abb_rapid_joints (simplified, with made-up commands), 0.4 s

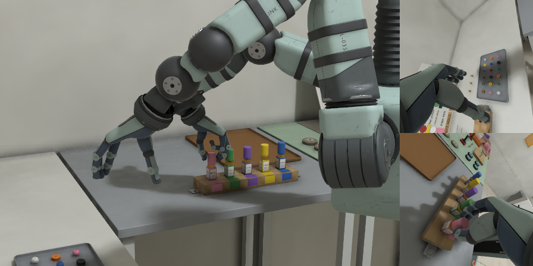R joints 116 -9 -8 66 42 -77 107, 512 -300 893, 1 0 -100, -82 -57 -1, 26, tips 13 20 104, 20 58 105, 5 58 105, -8 34 55. L joints 170 -13 -36 130 -34 -11 -11, 433 289 1053, 0 0 -100, -100 0 0, 81, tips 13 10 103, 18 -89 104, 3 -89 105, -11 -90 102. Torso joints 681. Base. Camera -79 1223 1444, 36 -89 -29, -92 -38 0
T_ROB_R: MoveAbsJ [115.8,-8.7,-8.3,66.3,42.3,-77.3,107.0], v10, fine, tool0;
T_ROB_R: g_MoveTo 25.7;
T_ROB_R: Set_thumb [12.7,20.2,104.4];
T_ROB_R: Set_index [20.0,58.4,105.0];
T_ROB_R: Set_middle [5.5,58.4,105.1];
T_ROB_R: Set_ring [-8.2,33.7,55.5];
T_ROB_L: MoveAbsJ [169.9,-12.8,-35.8,129.6,-34.1,-10.9,-11.3], v10, fine, tool0;
T_ROB_L: g_MoveTo 80.6;
T_ROB_L: Set_thumb [12.6,10.3,103.3];
T_ROB_L: Set_index [17.7,-89.0,104.3];
T_ROB_L: Set_middle [3.4,-89.5,105.3];
T_ROB_L: Set_ring [-10.6,-90.1,102.1];
Set_torso [681.1];
Set_base [0.0,0.0,0.0];

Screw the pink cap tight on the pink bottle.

T_ROB_R: MoveAbsJ [115.3,-8.6,-8.6,65.2,42.4,-78.4,107.4], v20, fine, tool0;
T_ROB_R: g_MoveTo 14.0;
T_ROB_R: Set_thumb [12.8,25.3,104.4];
T_ROB_R: Set_index [20.0,52.4,105.0];
T_ROB_R: Set_middle [5.5,50.8,105.2];
T_ROB_R: Set_ring [-8.2,33.9,55.1];
Set_base [-0.1,0.2,0.0];
